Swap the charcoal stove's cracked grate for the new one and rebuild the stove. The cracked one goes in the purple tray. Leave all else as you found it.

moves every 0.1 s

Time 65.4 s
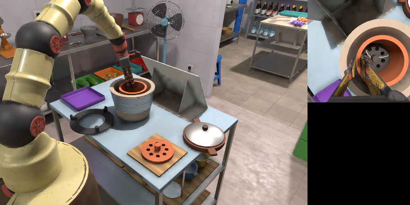C532 R469658548520598507527501404015e434535456

R500452498
R499448497
R500448499
R503453493
R507463481499501500500
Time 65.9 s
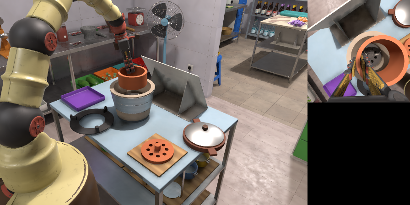C532 R469635546520598507527501404015e432525448

R512474466499503500500
R517486454499504499500
R519494448498503499500
R519497446497503500500
R519496447497504500500
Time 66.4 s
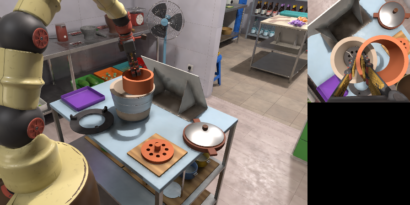C532 R479631523520598506522502402015e434513432

R519497447498505500500
R519499447498504499500
R519502446497504499500
R519508448497504500500
R518516451498504500500
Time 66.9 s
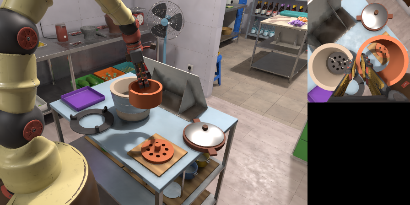C532 R491634496520598505514502401015e436506418

R516525455498503500500
R514532460498503499500
R511539468
R508544475497502500500
R505542482
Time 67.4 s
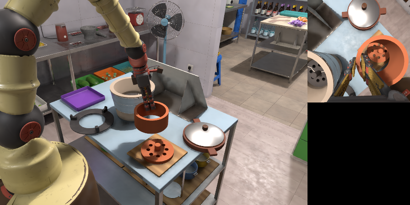C532 R498655480521598503510501401015e443509417

R503534489
R501521494
R500507497
R499498498
hold
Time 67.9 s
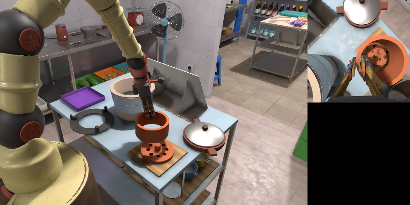C532 R498664478521598503510501401015e447514421

hold
hold
R500497499498500500500
hold
R503497494
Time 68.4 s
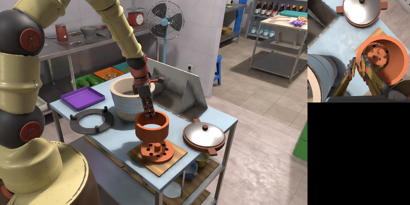C532 R499664478521598502510500401015e447514421

R508499485
R512503476
R514507471
R512513476499501501500
R507519486
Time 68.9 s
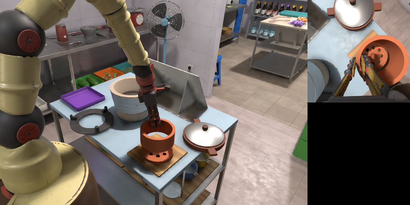C532 R505669467519598503510502400015e452515418

R502521495
R499519499
R498514499
R499510498
R500505498
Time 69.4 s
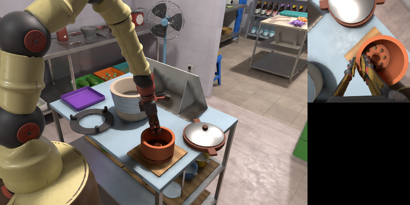C532 R505679467520598503510501400015e457521423

R500501498
hold
hold
R499499499500500500518
hold
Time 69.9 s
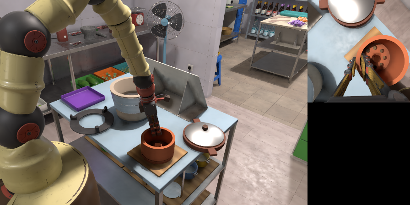C532 R505680467520598503510501400015e457522423

hold
hold
hold
hold
R500499498
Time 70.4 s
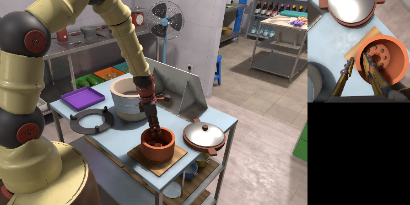C532 R505680467520598503510501400033e457522423

hold
R500498498
hold
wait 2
R500487499500500500513
R500473499
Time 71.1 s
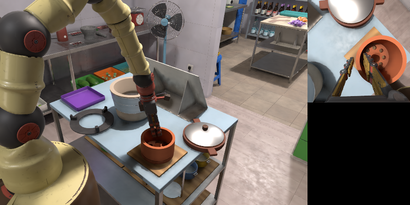C532 R505677467520598502509500400033e456521423

R500461499
R498458500500499500500
R494457509501497499500
R489458518501495497500
R483461526501494495500
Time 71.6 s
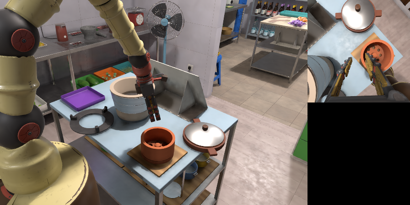C532 R502656472523597505515501401046e446510414

R479464532501492495500
R477466534502491495500
R478467535502491494500
R476472536502491494500
R474478539503490494500
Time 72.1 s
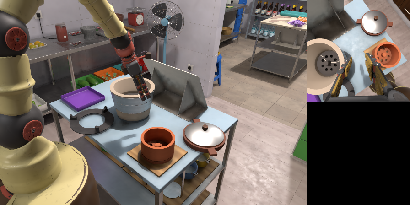C532 R489640491533594512530502405046e434504412

R473487541503489493500
R472492543503489493500
R471499543503489493500
R471503542503489493500
R472508540503489493500
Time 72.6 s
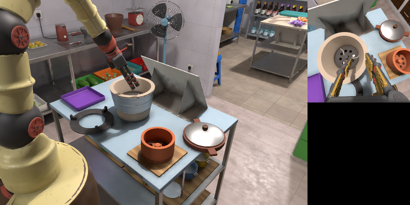C532 R473639513541588524548501413046e426507419

R474510538503490493500
R479510531503491495500
R484508523503493496500
R492503511
hold
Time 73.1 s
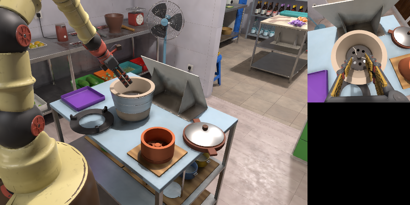C532 R464643526545584532558500419046e421513427

hold
hold
hold
hold
hold
R504508500
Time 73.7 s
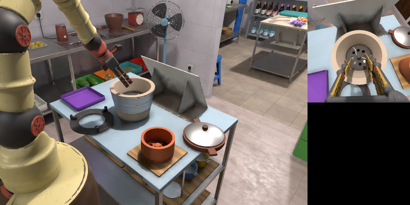C532 R464643526545584532558500419046e422513427

R507518502
R510525504
R510524505
R508524504
R507523503
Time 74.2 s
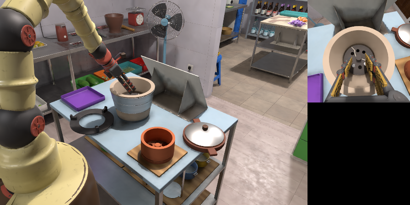C532 R469656529544584532558500419046e425521435

R508522503
R508522503
R507520503
R506517503
R504510501
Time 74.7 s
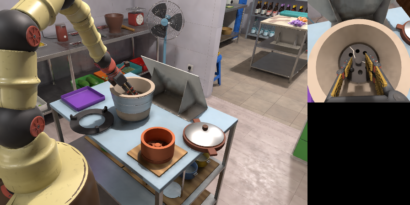C532 R472667531545584532558500419046e428530441

hold
hold
hold
R500498499500500500460
R500498499500500500460
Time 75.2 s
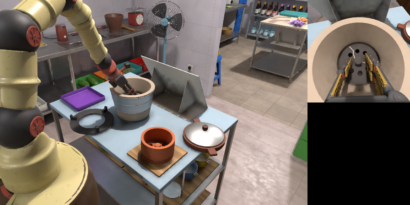C532 R473669531545584532558500419046e428531442

R500498498500500500460
hold
hold
R500498499500500500460
hold
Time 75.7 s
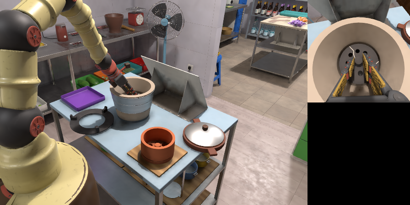C532 R473668531545584532558500419027e428530442

hold
R500496498
R500485498
R500471499
R500455500
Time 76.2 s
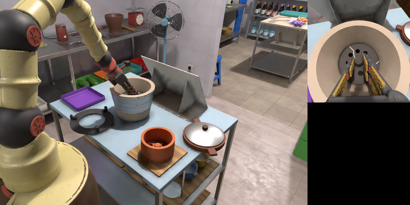C532 R473664531544584532558500419027e428527440

R500447498
R500444499
R498447500
R489455506
R477465512
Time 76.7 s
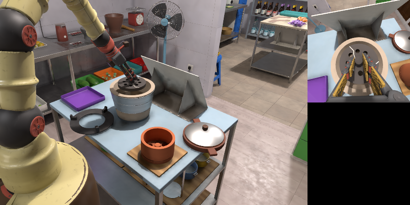C532 R471639532544584531558500419027e425513430

R463479519
R454490523
R450497524
R450496524
R451497523
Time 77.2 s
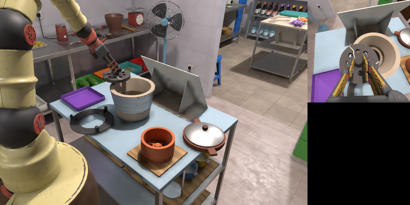C532 R448635543545584531558499418027e415515435

R451498523
R451502523
R452507523
R455516522
R458524520501499500500
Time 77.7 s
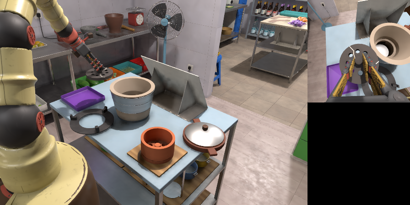C532 R422639555545584531558499418027e403523445

R464533516
R469539513
R477544509
R484545506
R490539503
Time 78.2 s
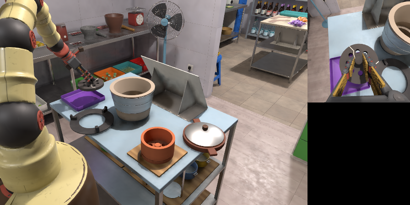C532 R407661561545584531558499419027e394539457

R494529501
R497513499501500500500
R499502498
hold
hold
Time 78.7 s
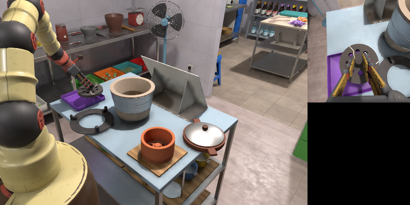C532 R405670562545583532558500419027e393544460

hold
hold
hold
hold
R489499504
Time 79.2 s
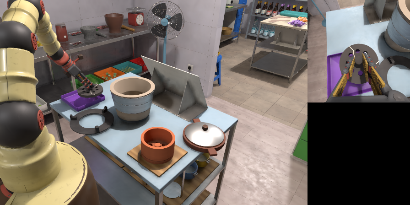C532 R405670562545583532558500419027e393545460

R477502510
R467505515
R465509516501500501500
R474516512
R486523505
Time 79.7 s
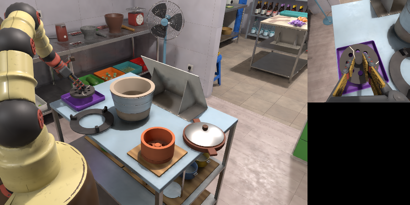C532 R390677569545584531558500418027e385555465

R496525500
R499522499
R499517498
R499512497
R500504498
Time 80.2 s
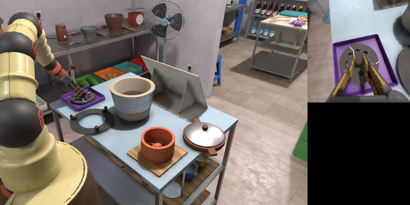C532 R389687570544584532558501419027e383563468

hold
hold
R501501498500500500519
hold
hold
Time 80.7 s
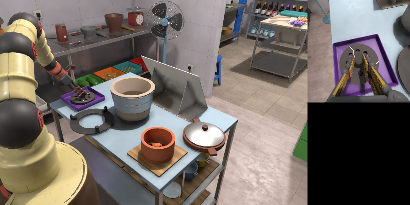C532 R389688569544584532558501419029e383564468

hold
hold
hold
hold
hold
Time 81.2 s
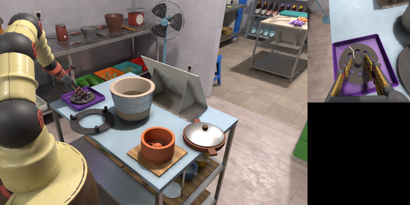C532 R390688569544584532558501419045e383564468

hold
hold
R496486495
R492473491
R493462483500501501500
R500463473500503501500
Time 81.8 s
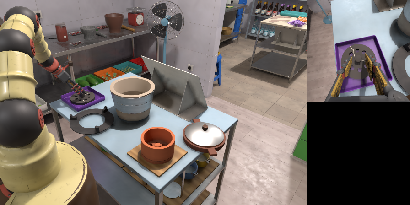C532 R387680566544584532558501418046e383556464

R513471463500506502500
R524482455499508502500
R530489451498509502500
R530490450499509502500
R530489450499509502500
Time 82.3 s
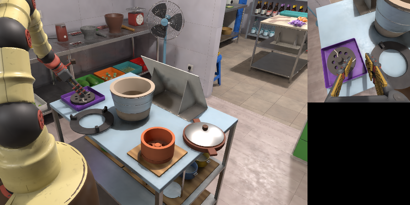C532 R399671545544586527547503412046e390538453

R530489449499509502500
R530489449498509502500
R531490450498510502500
R532490451499510502500
R533491451499510502500
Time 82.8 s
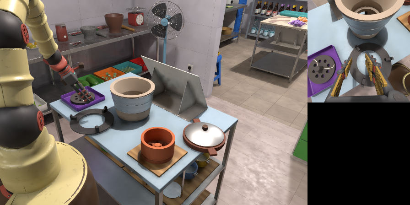C532 R416666520544588519533503406046e399525440

R534491452499509502500
R536491454499509502500
R537492455499509502500
R539493456498510502500
R540495458498510502500
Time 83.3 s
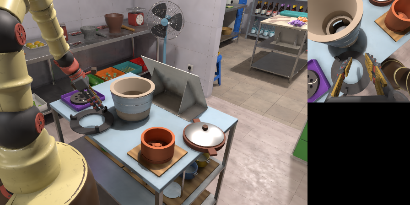C532 R435663497542590511518504402046e410515428

R542495460499509502500
R543496461499509501500
R544496462499509501500
R545497463499509501500
R546497465499509502500
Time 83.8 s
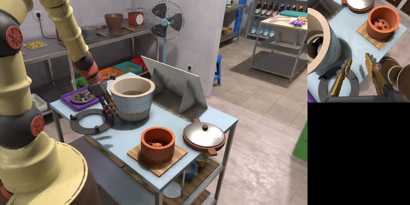C532 R459662479540592503502503400046e421511419

R546498466499509502500
R547498467500509501500
R547498466499509501500
R547498466499509501500
R547498467499509501500
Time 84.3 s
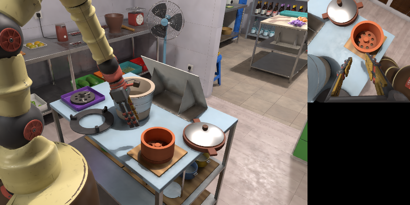C532 R484662462536593496486501401046e434509413

R545498468499508501500
R538498473500507501500
R528498480500505500500
R515498489
R505498496499501499500
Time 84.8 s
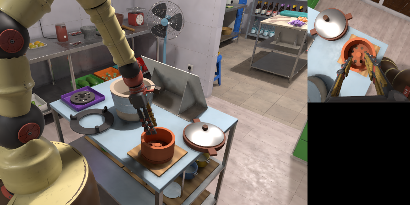C532 R501662451533594492476501403046e443509410

hold
R500498500
hold
hold
hold
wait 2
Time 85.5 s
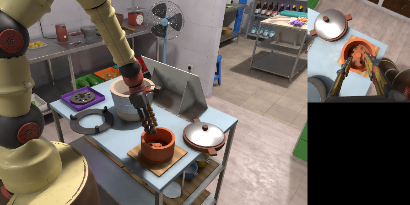C532 R501661451533594491475500403046e443509410

R500499499
hold
R500499499
R500499499
hold
R500500499
R502508498
R504517497
R506524497
